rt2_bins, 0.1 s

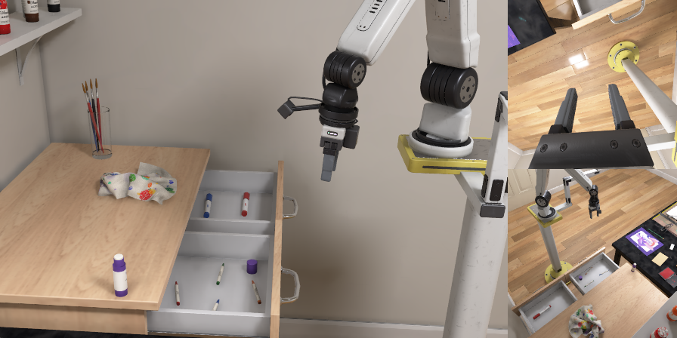R 368 232 1053, 7 -2 -100, -23 -97 0, 42. Camera 459 1274 1490, 4 -92 -39, -100 -6 2

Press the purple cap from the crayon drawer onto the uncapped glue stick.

0 136 117 117 127 124 114 98
